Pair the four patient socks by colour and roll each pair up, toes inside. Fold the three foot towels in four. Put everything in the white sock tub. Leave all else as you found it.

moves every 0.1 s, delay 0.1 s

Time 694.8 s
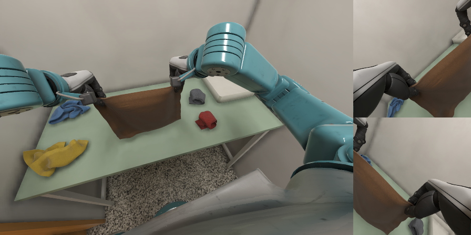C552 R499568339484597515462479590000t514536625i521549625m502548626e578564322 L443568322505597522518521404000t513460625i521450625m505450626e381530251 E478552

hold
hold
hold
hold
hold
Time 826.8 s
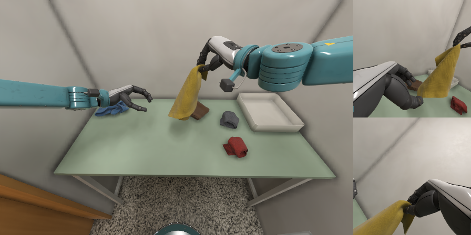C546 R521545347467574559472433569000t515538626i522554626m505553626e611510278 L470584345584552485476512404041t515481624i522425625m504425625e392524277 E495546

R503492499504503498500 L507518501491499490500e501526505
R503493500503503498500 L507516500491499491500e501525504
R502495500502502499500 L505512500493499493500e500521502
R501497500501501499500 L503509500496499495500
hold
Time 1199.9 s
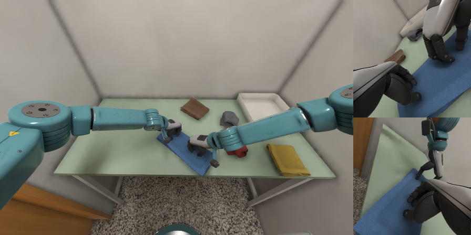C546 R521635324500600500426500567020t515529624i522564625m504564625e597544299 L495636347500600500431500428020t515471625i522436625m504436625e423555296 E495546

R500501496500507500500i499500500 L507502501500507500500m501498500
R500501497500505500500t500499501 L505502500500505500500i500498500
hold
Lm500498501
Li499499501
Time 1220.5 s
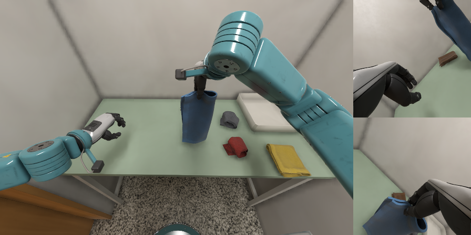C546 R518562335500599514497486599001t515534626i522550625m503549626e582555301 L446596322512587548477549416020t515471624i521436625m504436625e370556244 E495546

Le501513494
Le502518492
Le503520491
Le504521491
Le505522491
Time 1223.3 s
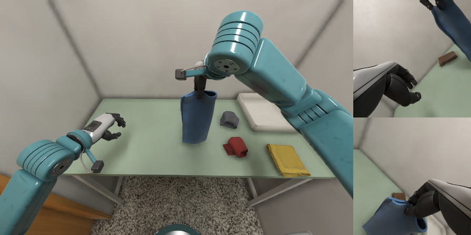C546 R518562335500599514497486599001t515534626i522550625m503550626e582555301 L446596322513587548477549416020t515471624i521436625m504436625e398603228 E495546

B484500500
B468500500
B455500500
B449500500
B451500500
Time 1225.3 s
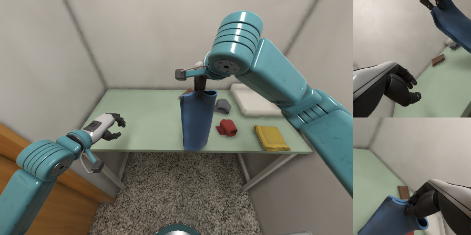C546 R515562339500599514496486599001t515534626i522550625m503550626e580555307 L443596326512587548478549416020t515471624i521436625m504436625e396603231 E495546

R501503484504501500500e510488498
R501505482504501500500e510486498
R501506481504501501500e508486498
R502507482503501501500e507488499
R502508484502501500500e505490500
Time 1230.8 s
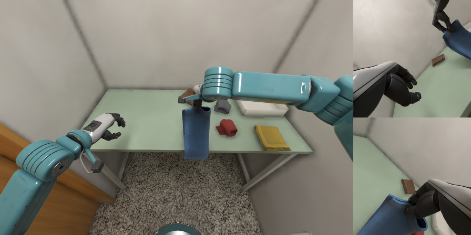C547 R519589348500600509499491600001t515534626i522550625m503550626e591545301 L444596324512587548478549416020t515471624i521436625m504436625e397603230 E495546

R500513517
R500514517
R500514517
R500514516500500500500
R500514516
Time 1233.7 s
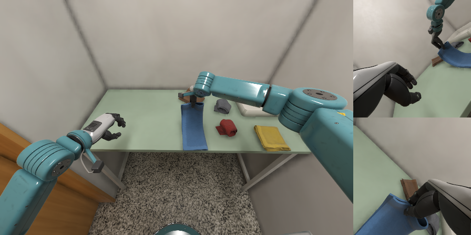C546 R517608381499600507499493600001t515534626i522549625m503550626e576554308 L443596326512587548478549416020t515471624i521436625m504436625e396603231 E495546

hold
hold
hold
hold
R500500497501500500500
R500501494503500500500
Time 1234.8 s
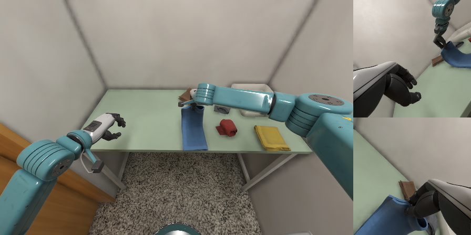C546 R518609375500598520499480598001t515534626i522550625m503550626e581556306 L443596326512587548478549416020t515471624i521436625m504436625e396603231 E495546

R500505482509500500500
R500506481509500500500
R501508480508500500500t505540481
R500509480507500500500
R500510480507500500500
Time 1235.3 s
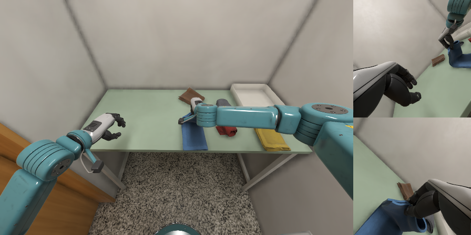C546 R518613366500593536499464593001t515534626i522550626m503550626e586561303 L443596326512587548478549416020t515471624i522436625m504436625e395603231 E495546

R500511480507500500500e503511495
R500511480508500500500e502510495
R500510480508500500500
R500511480507500500500
R501512481507500500500
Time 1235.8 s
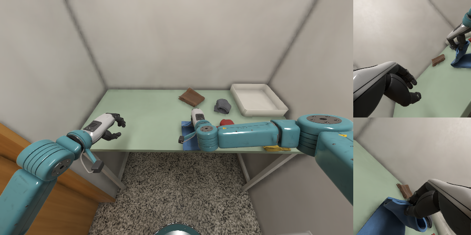C546 R518618356499588548499452588001t515534626i522550626m503550626e588567300 L443596326512587548478549416020t515471624i521436625m504436625e396603231 E495546

R501513482507500500500
R500514483508500499500
R500514483508500500500
R500514483508500500500e496513495
R500513483507500500500
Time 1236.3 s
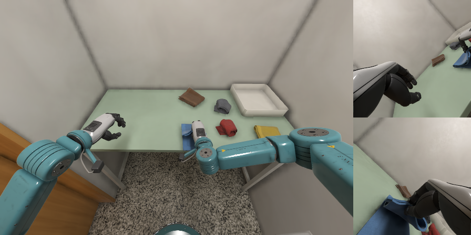C546 R518624347499580560499440580001t515534626i522551626m503550626e588576296 L443596326512587548478549416020t515471624i521436625m504436625e396603231 E495546

R500513483507500500500
R500513483508500500500
R500512483507500499500
R500511485506500499500
R500508489505500500500
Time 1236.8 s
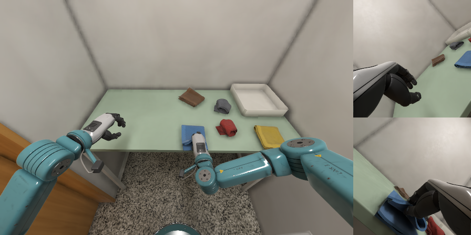C546 R518630338500572570499430572001t515535626i522551626m503550626e586583292 L443596326512587548478549416020t515471624i521436625m504436625e396603231 E495546

R500506493504500500500
R500503496
hold
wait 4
R501500501
hold
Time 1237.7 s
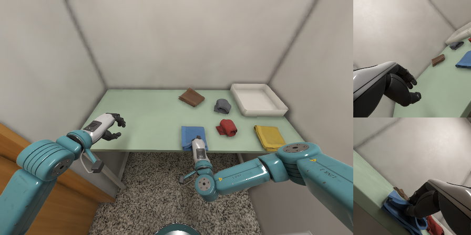C546 R518632336500568573499427568001t515535626i522551626m503550626e584586290 L443596326512587548478549416020t515471624i521436625m504436625e396603231 E495546

hold
hold
L504501502499502500500t500496500i500504500m500504500
L508502504499505500500
R500500499501500501500 L514504507498509501500i500504500m500504500
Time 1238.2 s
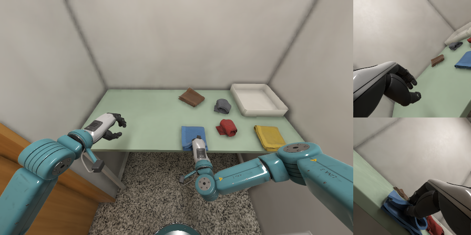C546 R519632336500568573499427568001t515535626i522551626m503550626e584586290 L444597327513587547477549416016t515469624i522438625m504438625e396603232 E495546

L519506509497511501500t500497500i500504500m500504500
R500501499502500500500 L523508510497513502500t500497500i500504500m500504500
R500501499502500500500 L526508511497515502500t500497500i500505500m500504500
R500501499502500500500 L527509511497515502500t500497500i500505500m500504500
R500500499 L527509511497514501500t500497500i500505500m500504500
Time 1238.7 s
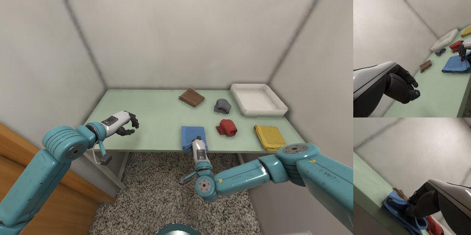C546 R519633335499566575499425566001t515535626i522551626m503550626e584587290 L455600332520590539457544421005t515464624i522444625m504444625e395601242 E495546

R500500499502500501500e498499502 L528509511496514501500t500497500i500505500m500504500
R500500498 L528509512497514502500t500497500m500504500
R499501499502500500500 L528510512497514502500t500497500
R499501499 L528510511497513502500t500496500
R500500499502500500500 L529510511497513503500
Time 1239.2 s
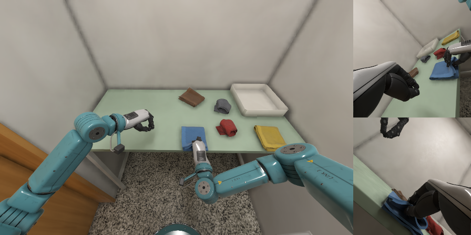C546 R518633335499564577500423564001t515535626i522551626m503550626e583587290 L470606337525593527437537432000t516461624i522449626m504449625e399598256 E495546

R500500498502500500500 L530510511498513503500t500494498i499506498m500502499
R500501498502500500500 L532510512498513503500t501490497i499508497m500503499
Re502505495 L533510512498513503500t500497499i499504499m500501500
R500500499502500500500 L534510512498513503500i499503499
Re503505494 L535510512498513504500
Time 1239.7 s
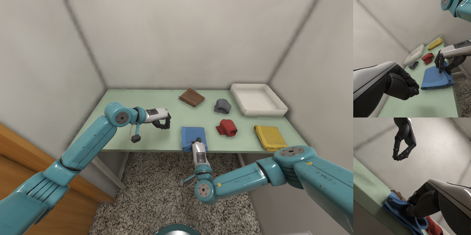C546 R518633334499562578500421562001t515535626i522551626m503550626e583589289 L487611343525595517420530448000t515459624i521449626m504451625e410594270 E495546

R500500499502499500500 L536510513498512504500
R501501499 L535511512498512504500
R500501498502500500500 L533513510498511504500
R500501498502500500500 L530514509499510503500
R500501498503500500500 L526516507500508502500
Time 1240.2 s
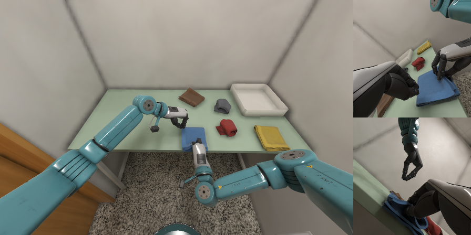C546 R518633334499559581500419559001t515535626i522551626m503550626e583590287 L505617349521597508409522466000t515459624i521449626m504450625e427588283 E495546

R500501498503500500500 L522519505500506501500i500503499
R499501498503500500500 L517522503500504501500
R500501498504500500500e499506494 L513524502500503500500e516494504
R500501498e501508492 L509521501500502500500t500497499i500502499e510494503
R500501498502500500500e502507492 L504515501e506497502
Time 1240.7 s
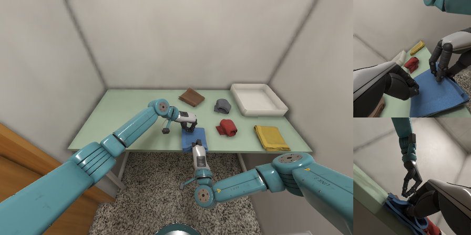C546 R518633333499554584500416554001t515535626i522551626m502550626e582592285 L515628351520598505405521475000t515459624i521449626m504450625e441584287 E495546

L502508500
R500500500501500500500
L500500500
hold
hold
Lt501497499i499503499
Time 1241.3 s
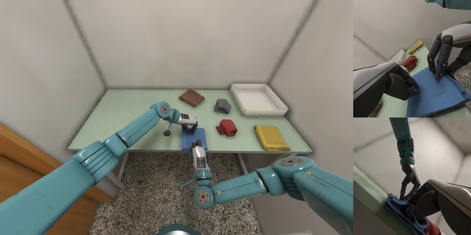C546 R518633333499553585500415553001t515535626i522551626m502550626e583594283 L515631351520598505405521475000t515459624i521449626m504450625e442583287 E495546

hold
R500500499502500500500 L500500499
R500501497504500500500e499506494 L501501498e496499501
R501502495506500500500e498509490 L501501495500501500500e494499501
R501502493508500500500e497511488 L501501494e493500500
R500503491510500500500e495513486 L501501494
R499504491511500500500e493514484 L501501494i500503499
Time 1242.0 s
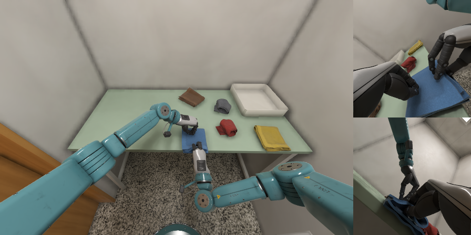C546 R519634331499546589500411546001t515535626i522551626m502550626e582597280 L516632349520598505405521476000t515459624i521449626m504450625e440583287 E495546

R500504492511500500500e492513485 L500502494
R501504493510500500500e493511488 L500502495
R500504494507500500500e494509490 L500502497
R499503496505500500500e496506492
R500501497 L500500499
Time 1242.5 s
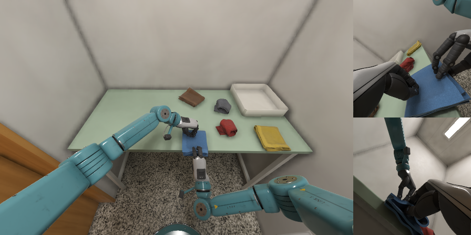C546 R519635327499530595500405530001t515535626i522551626m502550626e579603273 L516632347520598505405521476000t515459624i521449626m504450625e438584286 E495546

hold
R500500500
hold
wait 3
L500503500
L500505500t500498499
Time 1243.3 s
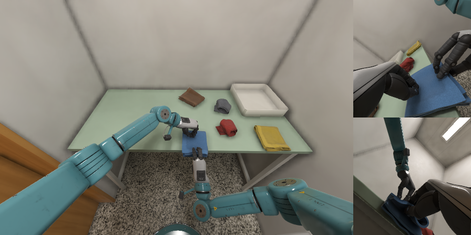C546 R519635326499528596500404528001t515535626i522551626m502550626e578604272 L516633347520598505405521476000t515459624i521449626m504450625e438585286 E495546

L500504500
L500501500500499499500t501492497i499509497m500503499
Lt503480492i498516493m500507496
Lt504470485i497523488m501510494
hold
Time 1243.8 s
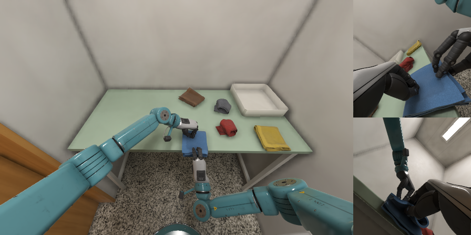C546 R519635326499528596500404528001t515535626i522551626m502550626e578604272 L516634347521598505406522475000t514457623i522452625m504453624e438585286 E495546

Li496520490
hold
L500501500
L501502500i497521489
hold
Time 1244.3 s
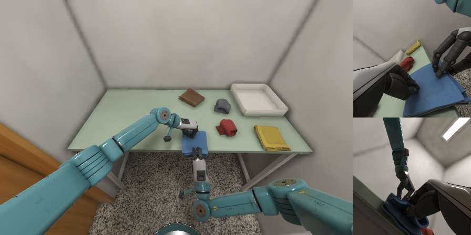C546 R519635326499528596500404528001t515535626i522551626m502550626e578604272 L516634347521598505406521475000t515456623i522452625m507452624e438585286 E495546

L501501500
L500501500
L500501500
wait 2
R500499501t505538482
R500497501501500500500t503528488i497484492m502494495e502501496
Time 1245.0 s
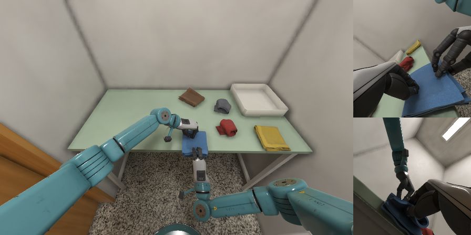C546 R519635326499528596500404528001t515535626i522551626m502550626e578604272 L516635347521598505406522475000t515456623i521452625m507452624e439585285 E495546

R500495501t501508496i499501498m501507498e504502494
R500495501501500500500t500494499i498514500m501514500e504502495
R500496501502499499500t500490499i496517500m501514500e503501496
R500498500t501489500i497514499m501511500e501502495
R500499499502500500500t500495500i499505500m500504500e500503494
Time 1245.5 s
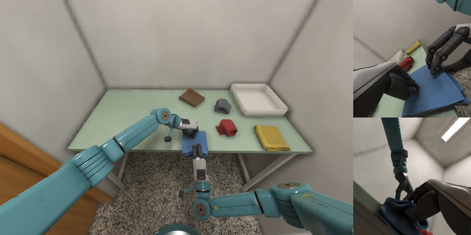C547 R520633325499526597500403526016t515532624i522562626m504563625e581605267 L518635344521598505405521475000t515456623i521452625m507452624e440586283 E495546

R500500498e499504494 L500501500
R500500497502500500500i500498500m500499500
R500501496502500500500t500501500m500499500
R500501495502500500500i500499500
R500500494502500500500e500503493
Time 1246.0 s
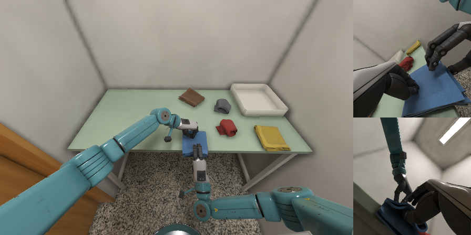C546 R519633326499523597499403523025t515527624i521567625m504567625e579606267 L516635347521598505406522475000t515456623i521452625m507452624e439585285 E495546

R500500493e501504490
R500500492502500500500e501504490
R500500491502500500500
R500501490502500500500
R500500489
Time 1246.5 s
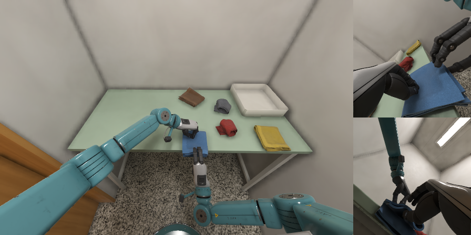C546 R519633322499520598500402520024t515527624i521566625m504567625e579608263 L516635347521598505406522475000t515456623i521452625m507452624e439586285 E495546

R501500490502500500500e500503491
R500500492e500503490
R500501494e500503491
hold
hold
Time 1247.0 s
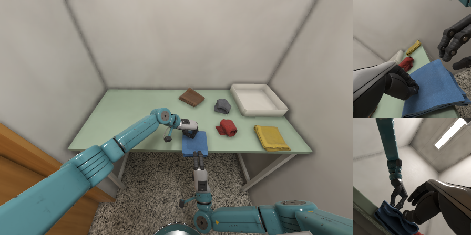C546 R519633317499517599500401517024t515527624i521566625m504567625e579609259 L516635347521598505406522475000t515456623i521452625m507452624e439585285 E495546

hold
hold
R500501500501500500500t500494500i500506500m500506500
R500503499502500500500t500488500i500511500m500511500
R500505498504500500500t500484500i500516500m500515500
R499507498505500501500t500483500i500517500m500517500e491505493
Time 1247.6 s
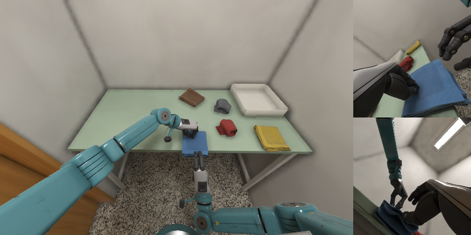C546 R519634317499516599499401516035t515522624i521572625m504572625e579610259 L516635347521598505406521475000t515456623i521452625m507452624e439585285 E495546

R499508498505500501500t500488500e489506491
R500509498504500500500t500493500e489505492
R500507499503500500500e491504494
R500507500502500500500i500501500e492503494
R500507502502500500500e491503496
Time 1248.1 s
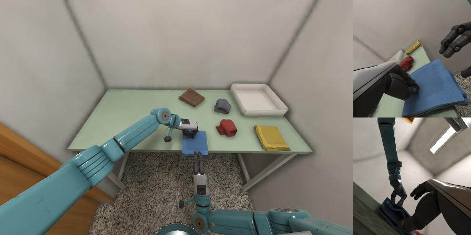C546 R519637316499508600500400508069t515505624i521589625m504589625e574612255 L516635347521598505406521475000t515456623i521452625m507452624e439585285 E495546

R500507504e491502497
R500506506501500500500e492502499
R500505507
R500503507
R500502507
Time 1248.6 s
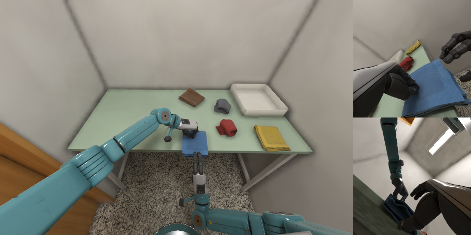C546 R519640319499505600500400505070t515504624i521589626m504589625e569613254 L516635347521598505406522475000t515456623i521452625m507452624e439586285 E495546

R500501507
R500500508
R500500508
R500500508
R500500507
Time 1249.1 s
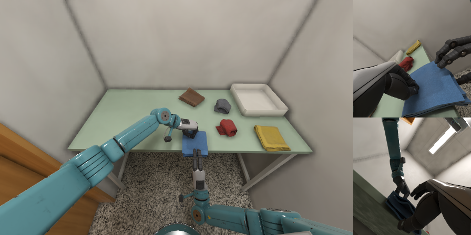C546 R519641322499505600500400505070t515504624i521589626m504589625e568613256 L516635347521598505406521475000t515456623i521452625m507452624e439585285 E495546

R499499507
R499499508
R500500509
R500500508
R500500507
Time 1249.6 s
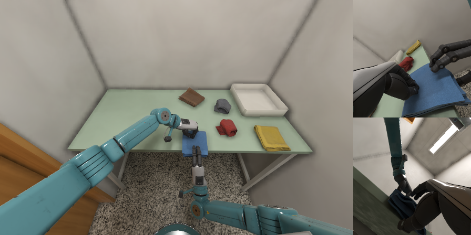C546 R518641327499505600500400505070t515504624i521589626m504589625e566613258 L516635347521598505406521475000t515456623i521452625m507452624e439585285 E495546

R500500505
R500500504
hold
hold
hold
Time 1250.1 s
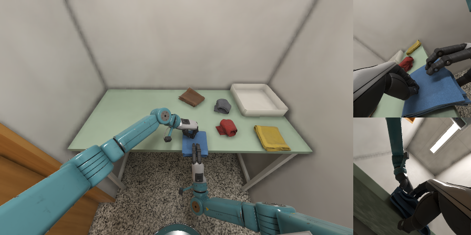C546 R518640329499505600500400505070t515504624i521589626m504589625e565612259 L516635347521598505406521475000t515456623i521452625m507452624e439585285 E495546

R500499499500501500500
R500497499
R500496498500501500500
R500495497500501500500
R500493497
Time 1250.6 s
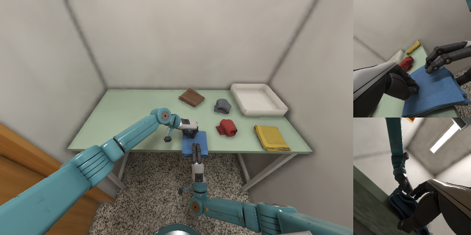C546 R518639328500505600500400505070t515504624i521589626m504589625e566612259 L516635347521598505406522475000t515456623i521452625m507452624e439585285 E495546

R500492497
R500493497
R500493498
R500493499
R500493500
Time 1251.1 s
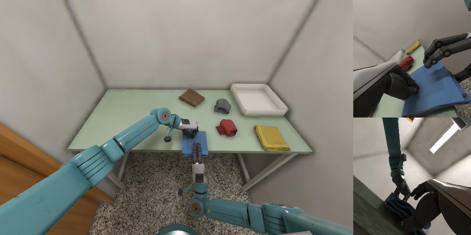C546 R518635327500505600500400505070t515504624i521589626m504589625e570612259 L516635347521598505406522475000t515456623i521452625m507452624e439585285 E495546

R500494500
R500496500
hold
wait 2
Rt500505500i500496500m500495500
R499501501
